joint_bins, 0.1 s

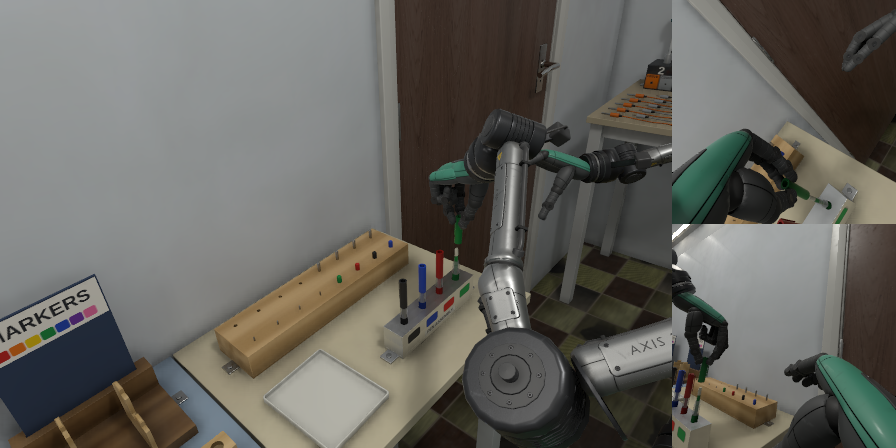R joints 29 69 -51 112 -151 -18 -119, 489 -127 141, 31 79 -53, 69 19 70, 96, tips 15 -12 123, 21 106 124, 4 106 125, -13 107 122, -28 104 102. L joints 55 39 -46 119 42 -85 34, 499 83 179, 8 1 -100, -92 39 -7, 3, tips 14 -37 124, 24 -56 126, 6 -56 125, -10 -42 57, -22 -41 52. Torso joints 271. Base. Camera 114 709 610, 64 -57 -51, -70 -70 -10

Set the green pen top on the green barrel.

128 128 128 128 128 128 128 255 128 128 128 128 128 128 128 128 128 128 128 128 128 128 128 127 129 128 128 128 129 128 0 128 128 128 128 128 128 128 128 128 128 128 128 128 128 128 128 128 128 128
